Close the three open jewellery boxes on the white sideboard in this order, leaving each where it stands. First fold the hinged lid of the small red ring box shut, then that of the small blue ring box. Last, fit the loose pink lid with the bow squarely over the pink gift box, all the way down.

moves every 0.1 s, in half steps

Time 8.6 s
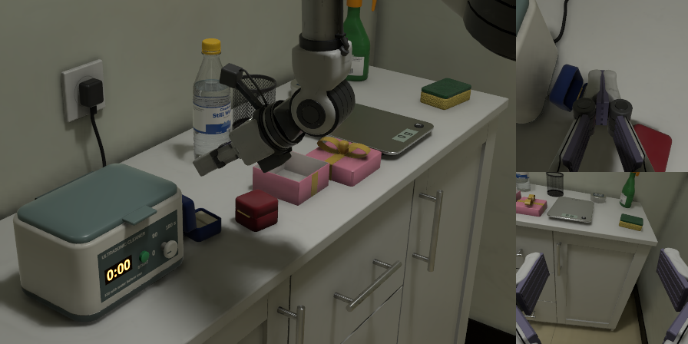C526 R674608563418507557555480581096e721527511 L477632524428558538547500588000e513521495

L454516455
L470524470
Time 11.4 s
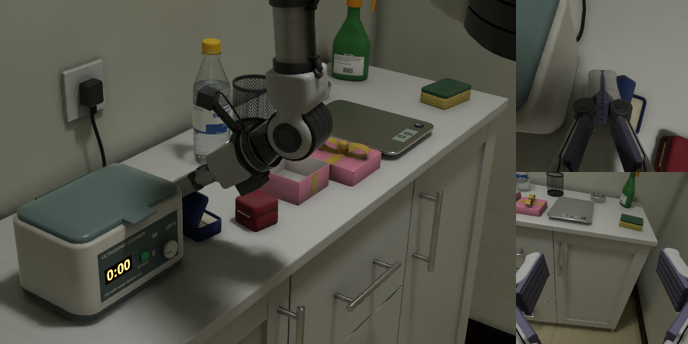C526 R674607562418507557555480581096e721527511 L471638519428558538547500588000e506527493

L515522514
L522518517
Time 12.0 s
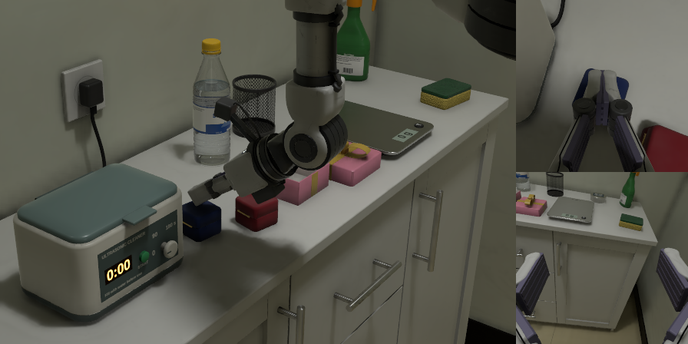C526 R674607563418507557555480581096e721527511 L476643525428558538547500589000e515533497

L508510509
L504504505
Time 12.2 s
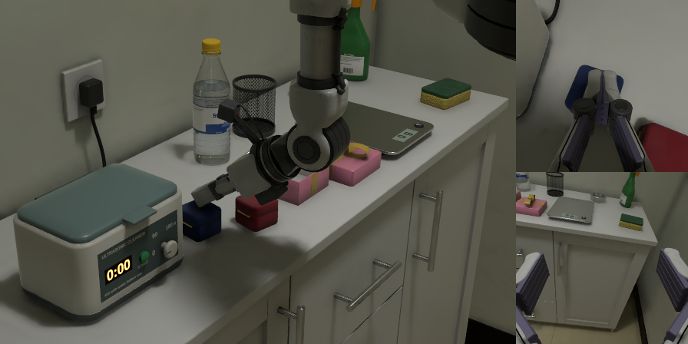C526 R674608563418507557555480581096e721527511 L477644526428558538547500588000e517534498

hold
hold
hold
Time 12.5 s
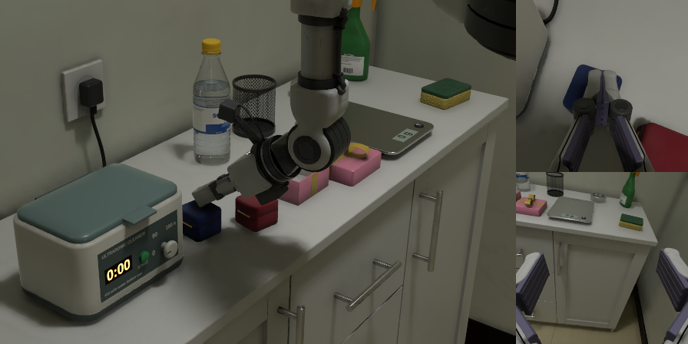C526 R674607563418507557555480581096e721527511 L477644526428558538547500588000e517534498

L503472500
L509446507
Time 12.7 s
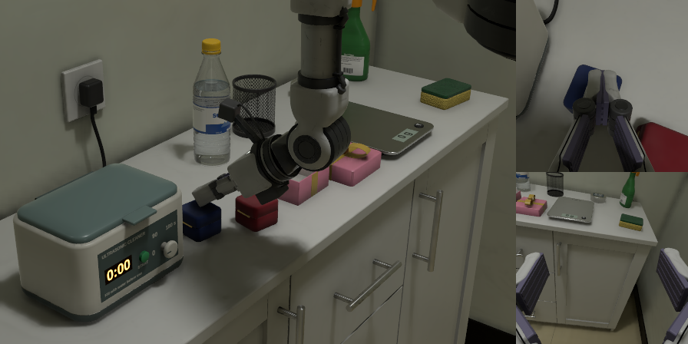C526 R674608563418507557555480581096e721527511 L478643526428558538547500588000e517533498

L532434524500498497500
L554446542
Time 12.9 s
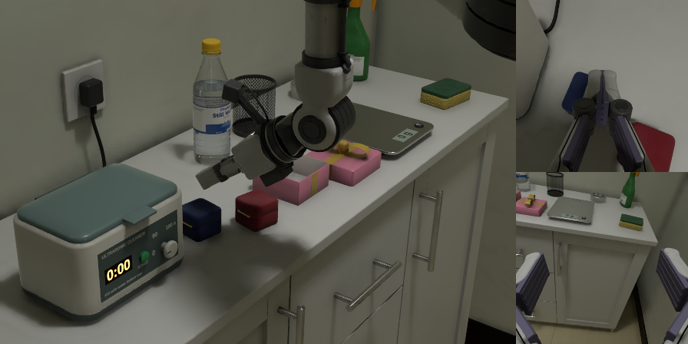C526 R674607562418507557555480581096e721527511 L480636528429559538546499589000e519526498

L572470558497498498500
L580492567497500498510
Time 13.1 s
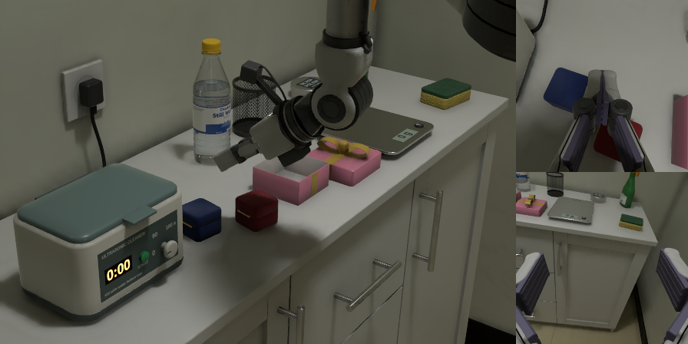C526 R674607562418507557555480581096e721527511 L487632534429560537546500589000e527522500

L583502569498500496500
L581504568500498497517
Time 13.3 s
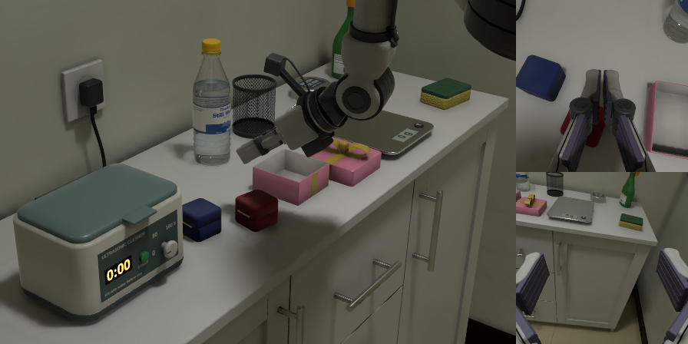C526 R674608563418507557555480581096e721527511 L496633542429561536546500589010e537523502

L580506567500498497500
L581506565499500494508
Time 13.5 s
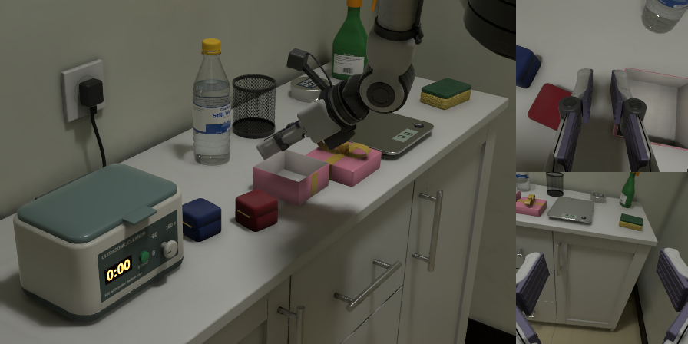C526 R674608563418507557555480581096e721527511 L504634549429561535545501590017e545526503

L581506565
L583506566498500496508
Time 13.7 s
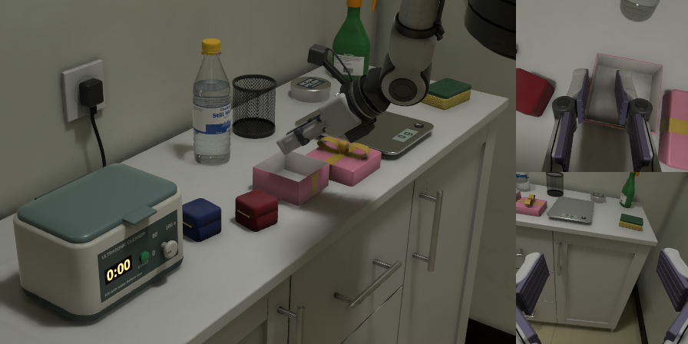C526 R674607562418507557555480581096e721527510 L512634556430563535545500589025e552528504

L580506567
L581504568501500496504
